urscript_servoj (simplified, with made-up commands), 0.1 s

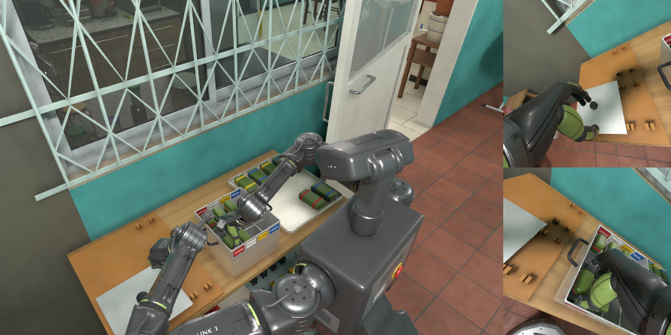R joints 91 10 -101 107 55 -83 112, 432 59 134, -8 12 -99, 99 -12 -10, 39, tips 14 11 124, 15 83 125, 6 45 62, -10 43 56, -22 42 51. L joints 95 71 -91 132 56 -83 79, 432 283 218, 1 0 -100, -96 -28 -1, 50, tips 15 -14 124, 24 -79 125, 7 -79 125, -10 -40 66, -22 -39 60. Torso joints 336. Base. Camera -184 574 1089, 55 -56 -62, -72 -70 -1
right: servoj([1.5796, 0.1757, -1.7689, 1.8646, 0.9584, -1.4516, 1.9490])
right: rq_move(152)
right: set_thumb([0.014, 0.011, 0.124])
right: set_index([0.015, 0.083, 0.125])
right: set_middle([0.006, 0.045, 0.062])
right: set_ring([-0.010, 0.043, 0.056])
right: set_little([-0.022, 0.042, 0.051])
left: servoj([1.6562, 1.2332, -1.5942, 2.2960, 0.9814, -1.4542, 1.3805])
left: rq_move(123)
left: set_thumb([0.015, -0.014, 0.124])
left: set_index([0.024, -0.079, 0.125])
left: set_middle([0.007, -0.079, 0.125])
left: set_ring([-0.010, -0.040, 0.066])
left: set_little([-0.022, -0.039, 0.060])
set_torso([0.336])
set_base([0.000, 0.000, 0.0000])

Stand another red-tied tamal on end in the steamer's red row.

right: servoj([1.5827, 0.1770, -1.7659, 1.8693, 0.9614, -1.4555, 1.9498])
right: rq_move(149)
right: set_thumb([0.015, 0.010, 0.124])
right: set_index([0.015, 0.083, 0.126])
right: set_ring([-0.010, 0.044, 0.055])
right: set_little([-0.021, 0.042, 0.050])
left: set_little([-0.021, -0.039, 0.059])
set_base([0.000, 0.000, -0.0001])
